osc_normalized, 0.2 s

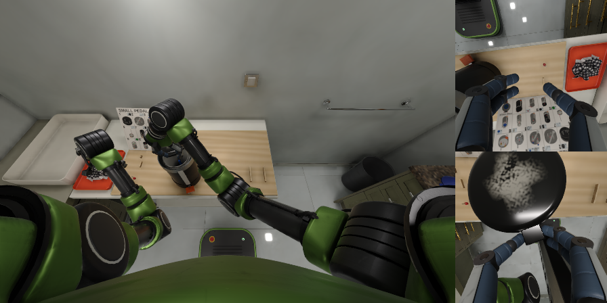R 423 237 1223, 1 -4 -100, 6 -100 4, 29, tips 0 -18 146, 12 24 147, -12 33 147. L 402 500 1154, 5 7 -100, 21 98 8, 39, tips 0 28 145, 12 -28 147, -12 -27 147. Base. Head 0 58. Camera 103 3 1762, 53 0 -85, 0 -100 0

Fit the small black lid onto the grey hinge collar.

[-0.041, -0.015, -0.094, 0.006, 0.001, 0.006, 0.77, 0.000, 0.000, 0.000, 0.000, 0.000, 0.000, 0.000, 0.000, 0.000, 0.000, 0.000, 0.000, 0.000, 0.000, 0.000, 0.38, 0.000, 0.000, 0.000, 0.000, 0.000, 0.000, 0.000, 0.000, 0.000, 0.000, 0.000, 0.000, 0.000, 0.000]
